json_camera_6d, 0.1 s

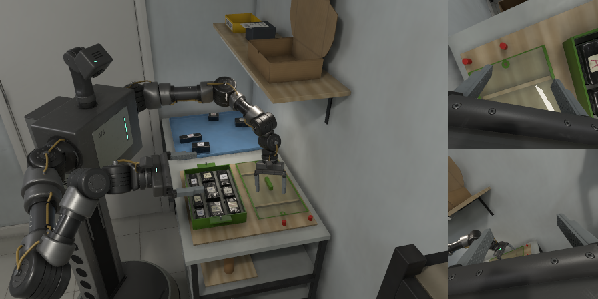R -78 61 982, 97 -8 24, 21 74 -64, 110. L 195 169 1508, 5 97 22, -93 -3 37, 102. Base. Camera 1919, 0 -84 -55
{"right": {"position": [-0.078, 0.061, 0.982], "rotation": [0.128, -0.666, -0.735, 0.214, 0.742, -0.635], "gripper": 0.110}, "left": {"position": [0.195, 0.169, 1.508], "rotation": [-0.367, 0.224, -0.903, -0.929, -0.034, 0.369], "gripper": 0.102}, "base": [0.000, 0.000, 0.000]}

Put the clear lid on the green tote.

{"right": {"position": [-0.078, 0.061, 0.982], "rotation": [0.128, -0.666, -0.735, 0.213, 0.742, -0.636], "gripper": 0.110}, "left": {"position": [0.203, 0.138, 1.547], "rotation": [-0.177, 0.047, -0.983, -0.983, 0.035, 0.179], "gripper": 0.102}, "base": [0.000, 0.000, 0.001]}
